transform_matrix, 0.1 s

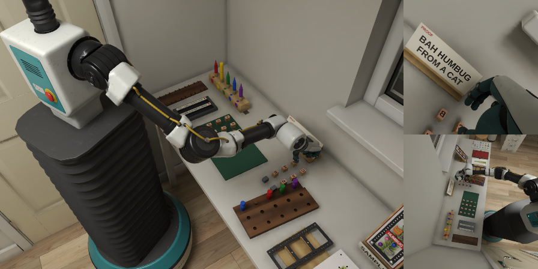R 399 -659 852, 0 0 -100, 94 -34 0, 35, tips 14 22 124, 23 71 125, 7 71 125, -10 40 66, -21 40 59. Base. Camera -416 -854 1850, 52 43 -74, 58 -81 -7
matrix: 0.342 0.940 -0.004 0.399 0.940 -0.342 0.001 -0.659 -0.001 -0.004 -1.000 0.852; gripper: 0.035; thumb: 0.014 0.022 0.124; index: 0.023 0.071 0.125; middle: 0.007 0.071 0.125; ring: -0.010 0.040 0.066; little: -0.021 0.040 0.059
base: 0.000 0.000 0.000

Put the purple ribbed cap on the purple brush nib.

matrix: 0.341 0.940 -0.005 0.398 0.940 -0.341 0.001 -0.658 -0.001 -0.005 -1.000 0.852; thumb: 0.015 0.022 0.124; little: -0.021 0.039 0.059
base: -0.015 0.007 -0.054
